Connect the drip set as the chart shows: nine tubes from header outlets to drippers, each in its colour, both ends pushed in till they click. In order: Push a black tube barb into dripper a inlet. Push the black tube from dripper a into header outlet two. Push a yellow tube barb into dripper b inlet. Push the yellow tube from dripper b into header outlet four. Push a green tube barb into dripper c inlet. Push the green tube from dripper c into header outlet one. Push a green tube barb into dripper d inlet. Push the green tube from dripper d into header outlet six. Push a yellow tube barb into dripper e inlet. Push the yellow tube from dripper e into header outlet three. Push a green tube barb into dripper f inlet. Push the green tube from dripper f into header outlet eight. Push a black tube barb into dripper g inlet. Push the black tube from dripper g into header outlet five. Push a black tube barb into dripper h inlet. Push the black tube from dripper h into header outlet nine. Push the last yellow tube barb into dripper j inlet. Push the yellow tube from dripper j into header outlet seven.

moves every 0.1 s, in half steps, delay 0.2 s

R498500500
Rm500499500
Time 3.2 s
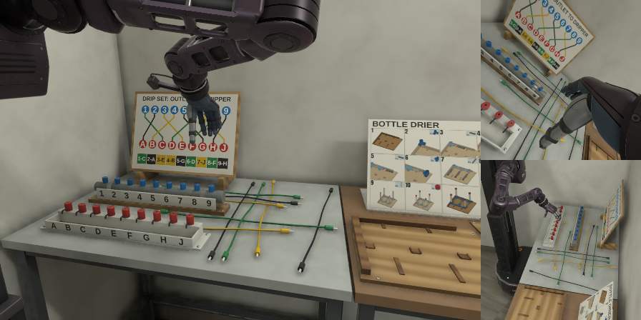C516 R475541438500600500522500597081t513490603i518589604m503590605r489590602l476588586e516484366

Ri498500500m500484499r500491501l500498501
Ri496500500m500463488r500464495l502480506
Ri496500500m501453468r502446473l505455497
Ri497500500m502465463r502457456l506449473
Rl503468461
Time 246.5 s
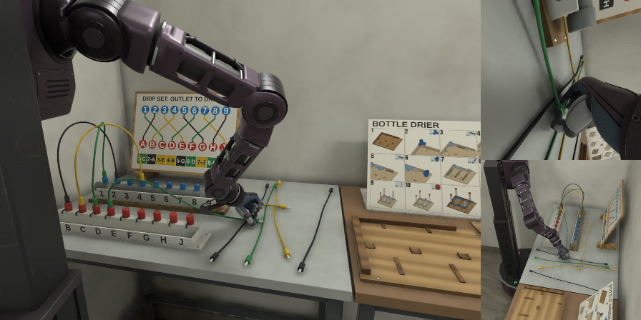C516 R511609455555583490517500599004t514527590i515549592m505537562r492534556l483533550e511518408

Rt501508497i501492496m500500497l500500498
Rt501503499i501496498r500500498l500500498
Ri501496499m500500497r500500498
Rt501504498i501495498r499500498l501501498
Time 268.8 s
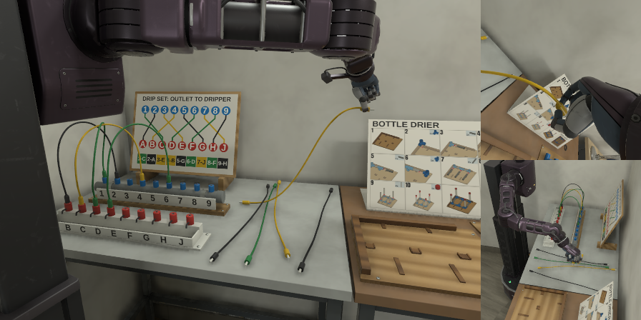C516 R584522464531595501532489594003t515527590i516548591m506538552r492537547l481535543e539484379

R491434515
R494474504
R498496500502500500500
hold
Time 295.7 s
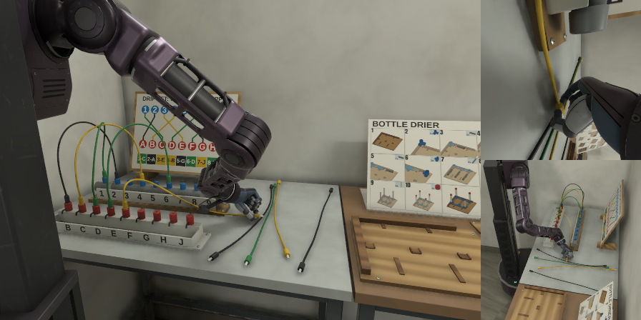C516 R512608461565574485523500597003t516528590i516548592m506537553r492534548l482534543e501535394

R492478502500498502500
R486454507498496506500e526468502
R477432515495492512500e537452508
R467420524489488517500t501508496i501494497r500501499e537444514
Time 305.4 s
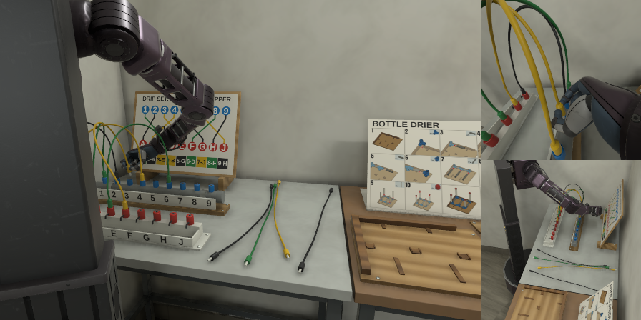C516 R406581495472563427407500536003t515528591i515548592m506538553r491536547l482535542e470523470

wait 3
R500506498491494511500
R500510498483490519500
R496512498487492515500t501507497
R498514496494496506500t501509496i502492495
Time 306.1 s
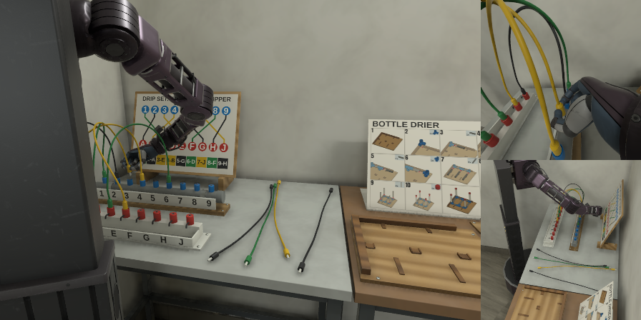C516 R407581495471558424406497534003t515528591i515548592m506538553r491536547l482535542e464526471

R500514496i502491495
R500512498e484498507
R500510498e489492509
R502510498502500498500t501508497i501493496e492494506
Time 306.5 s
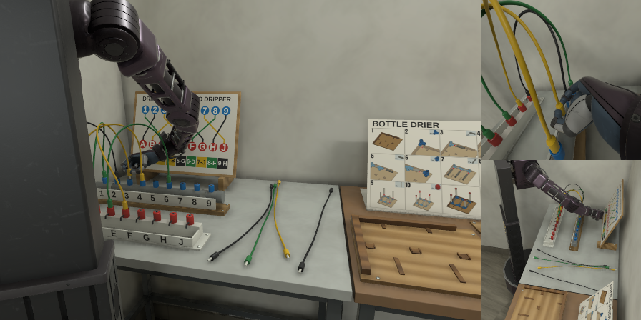C516 R406584495470553421405494532002t515528590i516548592m506538553r491536547l482535542e458528471

Rt501509496i501491495e496500502
Rt500510495i501490494
Rt500511494i501488493
Rt501512494
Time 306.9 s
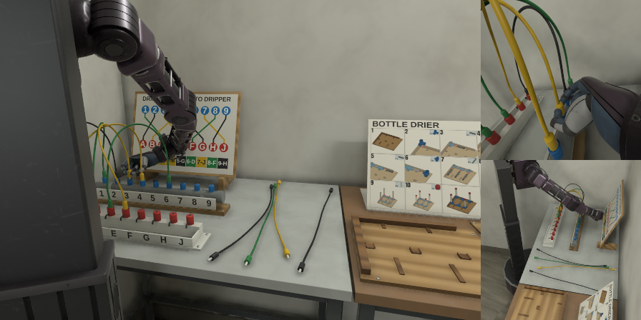C516 R406585495470554421405494532002t516528590i516549592m506538553r491536547l482535542e457527472

Rt501513494i502487492
R498502498i499487492
hold
hold
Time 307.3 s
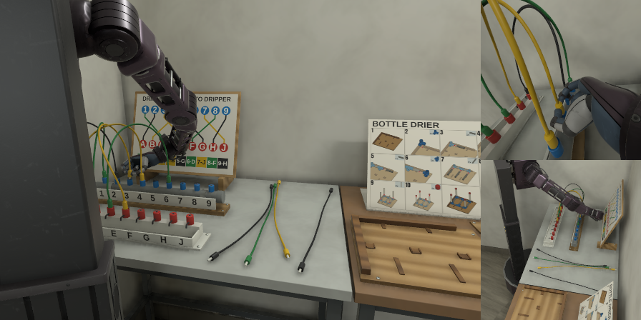C516 R407585495470554421405494532002t516529590i517548592m506538553r491536547l482535542e457527472

hold
hold
R502496496t501515492i502485490
R504492494t502520488i504481486
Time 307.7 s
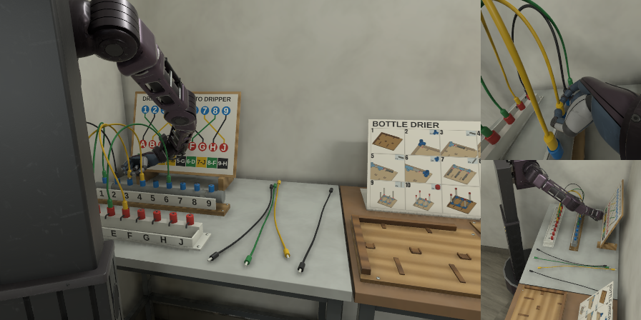C516 R406585495470554421405494532002t516529590i516549592m506538553r491536547l482535542e457527472

R504494494t503520487i504480485
Rt504521487
R502500498i505479484
R502504498
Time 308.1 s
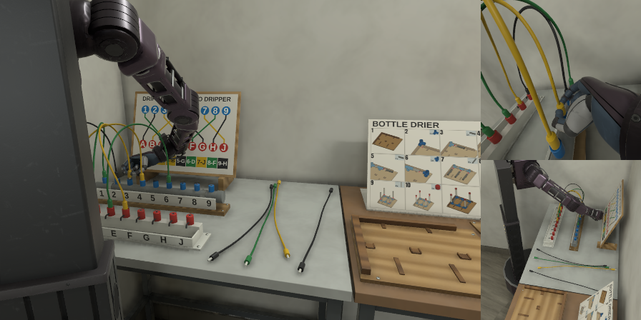C516 R407584494470554421405494532002t514529590i515549592m506538553r491536547l482535542e460527472

R502508498
R502510498
R502512498
R504512498
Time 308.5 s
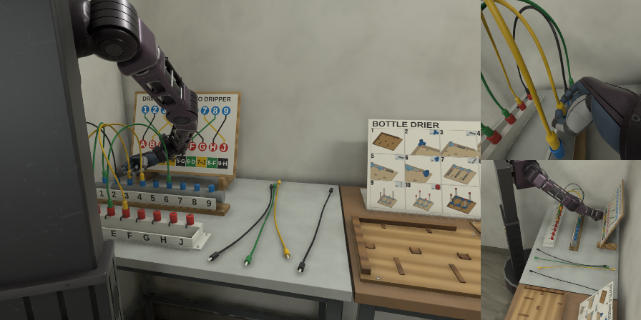C516 R407585494470554421405493532001t515530590i515549592m506538553r491536547l482535542e458527472

R504514498e490498505
R504516498e487494509
R502516498e485496509
R504516500t502519489e484498507
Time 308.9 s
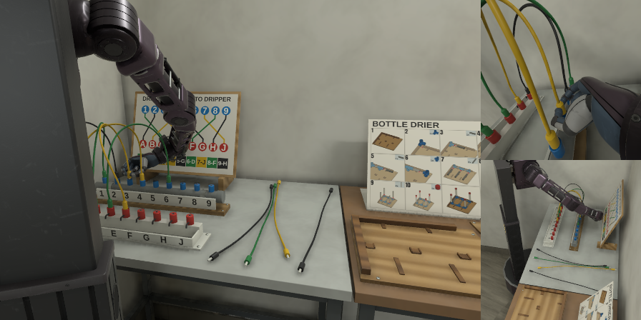C516 R406586494470554421405493531001t517530590i515549592m506538553r491536547l482535542e456526473

R504514500e488500503
R502510500e494502500
Re496504500
hold
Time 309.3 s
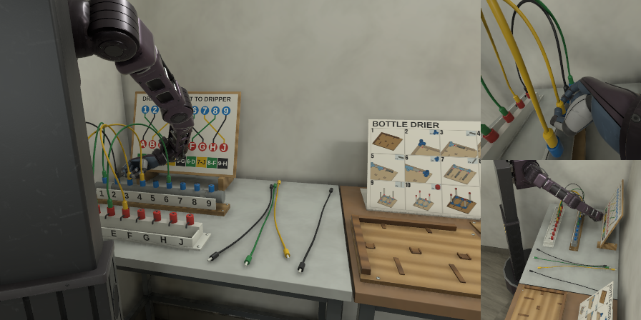C516 R406587494470554421405493532000t517530590i515549592m506538553r491536547l482535542e454526474

hold
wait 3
R502502500
R500496500
hold
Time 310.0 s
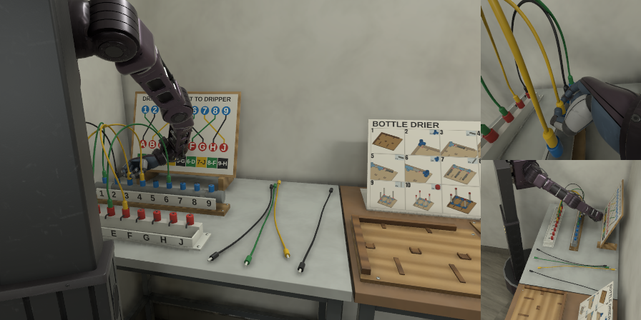C516 R406587494470554421405493531001t517530590i515549592m506538553r491536547l482535542e454525474

hold
R500498500
hold
Rt501515492i504483488
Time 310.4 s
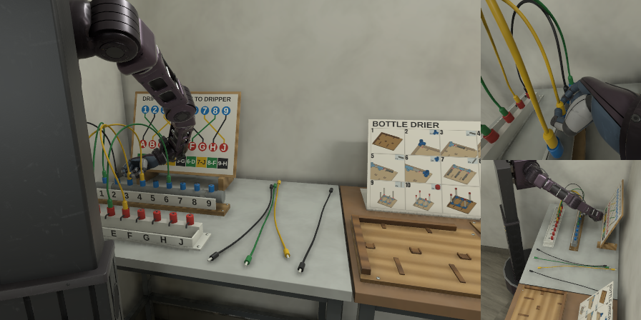C516 R406587494470554421405494532001t516530590i515549592m506538553r491536547l482535542e455525474

Rt500505498i501493497
Rt500499500i500501500
Rt501497500i500503500
Rt500495500i499505499
Rt499493500i499507499m500499504r500499503l501498502
Rt498496500m500500505l500499504
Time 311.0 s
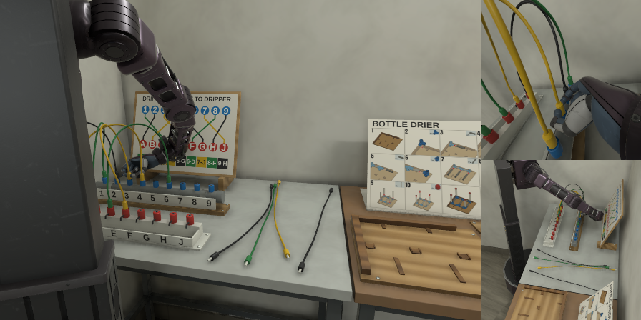C516 R406587495470554421405494532005t516527591i515551593m506538553r491536547l482535542e455525474

Ri500502500m500500505r500498506l500499503
Rm500500505r500499503l500500505
Rt499499500m500500504
Rm500500504r500500502
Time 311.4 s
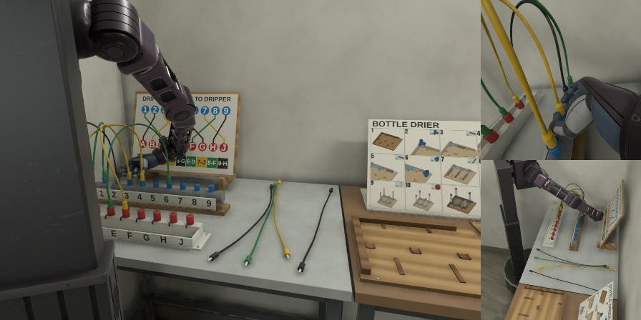C516 R406587495470554421405494532012t515523590i514557592m506537558r492534551l482533546e455525474

hold
hold
R503478510r500500502l501500501
R509458521
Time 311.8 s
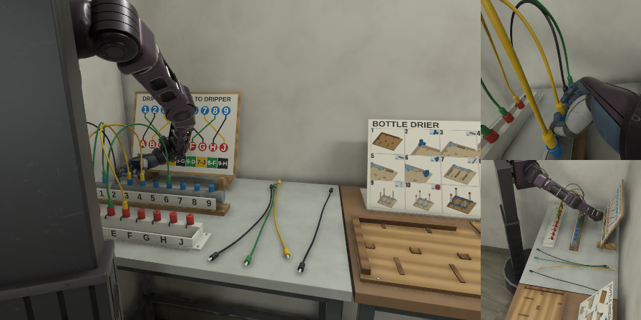C516 R406587495470554421405494532011t514523590i514556592m506537562r492534554l482533549e455525474

R511442523500502500500e534474506
R513438519500504498500e550472499
R523442515502510492500e570468492
R535448510501518488500e581466483
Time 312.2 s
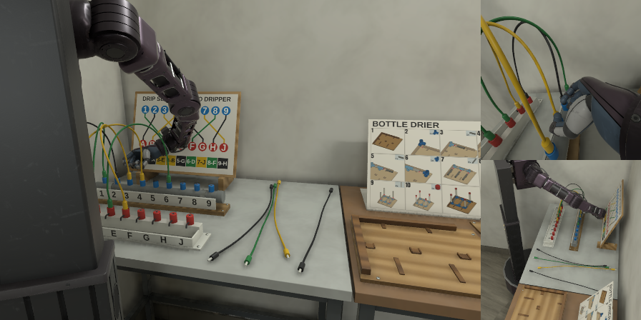C516 R409576499470554421406495533012t514522590i514556592m506537562r492534555l482533550e462519476

R547462507503526484500e588466473
R555474507503530482500e584470465
R557480509503532480500e578472459
R559482508505534478500e572466462
